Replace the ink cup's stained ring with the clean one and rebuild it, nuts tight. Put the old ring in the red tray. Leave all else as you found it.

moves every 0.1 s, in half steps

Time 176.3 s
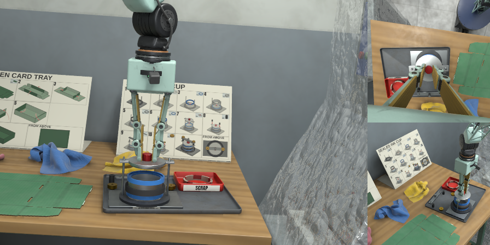C511 R481577550500600500400500500025e425413484

R500566500
R503504505
hold
hold
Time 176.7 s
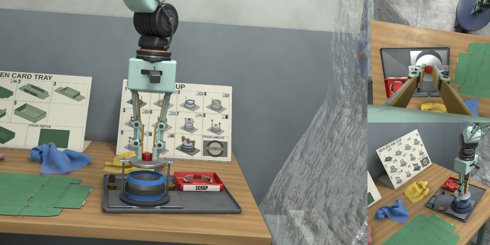C511 R481577551500600499400500500025e425413485

hold
hold
hold
R502502500
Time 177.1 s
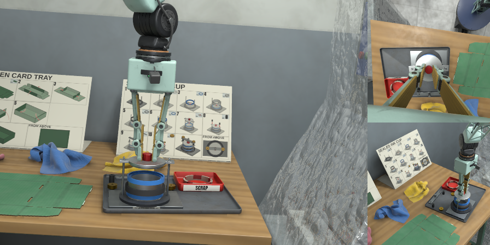C511 R481577551500600500400500500025e425413484

R500500500
hold
R500500498
R498500498500500498500
R498504498
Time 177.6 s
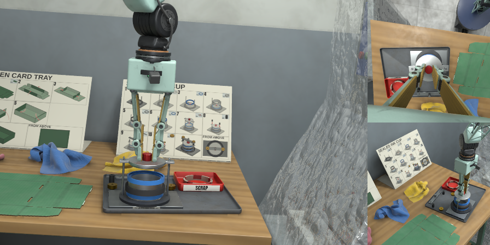C511 R481577550500600500400500500025e425412484

R498508500
R500510500
R500508500
R500508500
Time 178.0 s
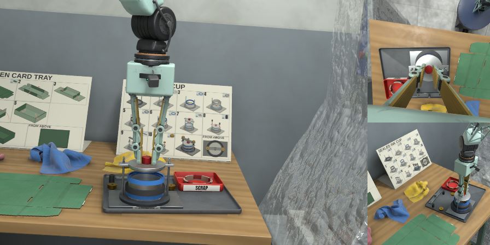C511 R481579550500600500400500500025e425413485

R500508500
R502508500
R500508500
R500508500
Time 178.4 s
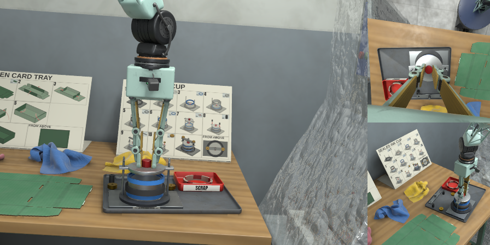C511 R481581550500600500400500500025e426414486

R500508500
R500508500
R500508500
R500508500
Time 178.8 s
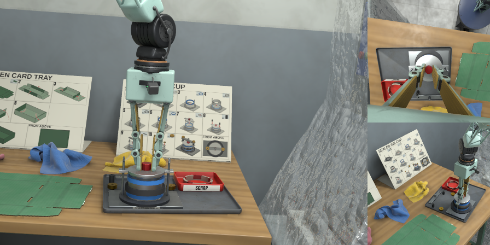C511 R481583550500600500400500500025e427415486

R500508500
R500508500
R500508500
R500506500
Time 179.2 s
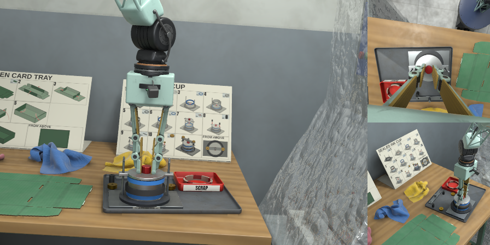C511 R481585550500600500400500500025e427417487

R500502500
hold
hold
R500498500500500500500
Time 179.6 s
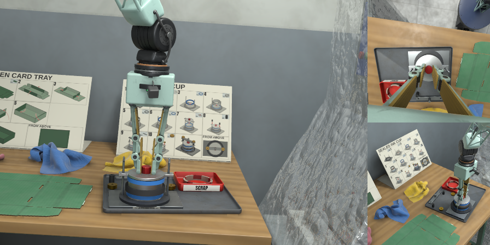C511 R481586550500600500400500500025e427417487

hold
hold
hold
R500500500500500500512
hold
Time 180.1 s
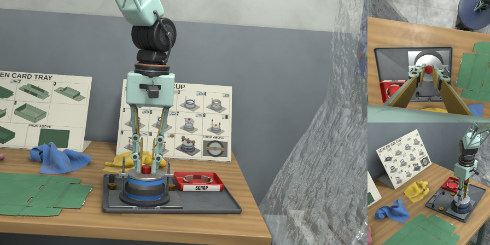C511 R481586550500600500400500500025e427417487

hold
hold
hold
hold
R500496500
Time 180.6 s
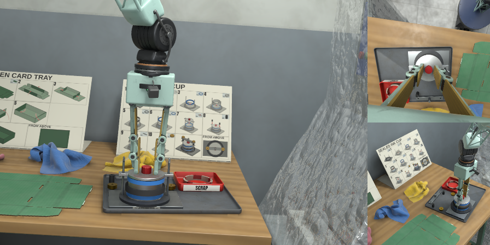C511 R481585550500600500400500500037e427417487

R500486500
R498468502
R490446511
R479440527500500500493
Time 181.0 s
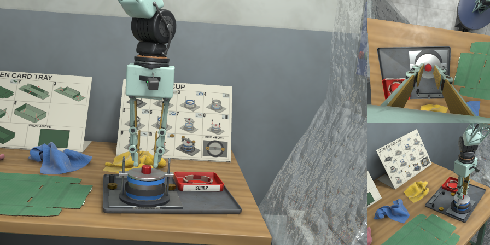C511 R480579551500600500400500500037e425413485

R462458551
R447486568
R439504577
R439514577500500500500
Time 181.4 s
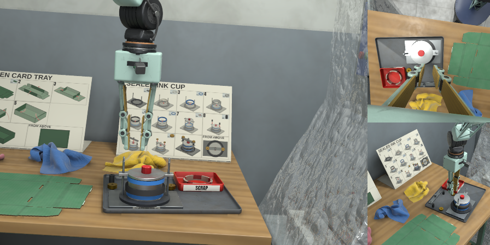C511 R471573562500600500400500500030e417413491

R441520578
R444530572
R451546565
R461564555
